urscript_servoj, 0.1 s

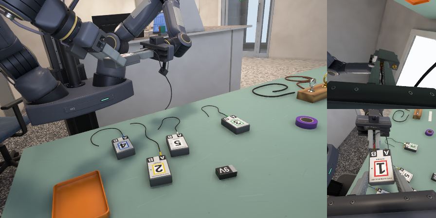R joints -6 38 8 79 26 70 82, 504 2 279, -16 73 -67, 98 21 0, 54. L joints 40 38 33 110 64 60 -131, 470 85 273, 21 -98 0, 97 21 -16, 7. Torso joints 502. Camera 1022 -207 362, -76 52 -40, 59 80 -9
servoj([-0.1030, 0.6557, 0.1371, 1.3721, 0.4470, 1.2169, 1.4264]) # right
rq_move(129) # right
servoj([0.7057, 0.6562, 0.5836, 1.9146, 1.1118, 1.0482, -2.2788]) # left
rq_move(238) # left
set_torso([0.502])

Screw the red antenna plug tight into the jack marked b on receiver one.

servoj([-0.1016, 0.6539, 0.1373, 1.3745, 0.4510, 1.2130, 1.4267]) # right
rq_move(151) # right
servoj([0.7212, 0.6598, 0.6042, 1.9160, 1.0989, 1.0352, -2.4258]) # left
rq_move(203) # left
